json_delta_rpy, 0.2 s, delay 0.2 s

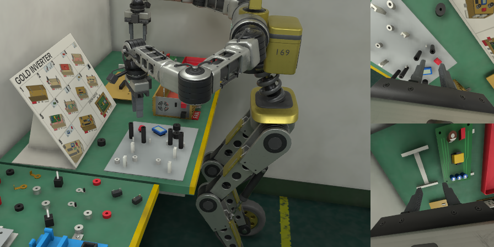R 536 -367 138, 0 0 -100, -99 10 0, 50. L 391 277 95, -1 -1 -100, 50 -87 1, 35. Base. Camera 104 1457 710, 10 -87 -48, -99 -13 3

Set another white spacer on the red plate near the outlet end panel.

{"left": {"position": {"x": 7.7, "y": 51.5, "z": -6.1}, "rotation": {"roll": -0.2, "pitch": 0.1, "yaw": -8.0}}}
